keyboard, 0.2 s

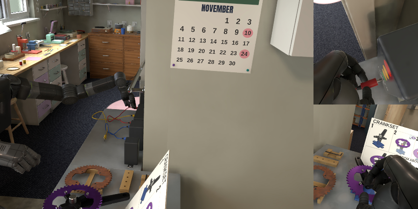R -384 555 842, 37 86 36, 93 -31 -21, 7, tips 17 31 106, 18 62 108, 6 44 74, -10 40 66, -22 39 60. L -107 708 1728, 36 88 -32, -3 -34 -94, 1, tips 17 -33 107, 19 -55 109, 7 -43 66, -10 -41 58, -21 -40 53. Base. Camera 1578, 1 36 93, 100 -4 0

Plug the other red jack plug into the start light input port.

L> d1 x1 middle 0 -1 -1 ring -1 -1 -1 little 0 0 -1
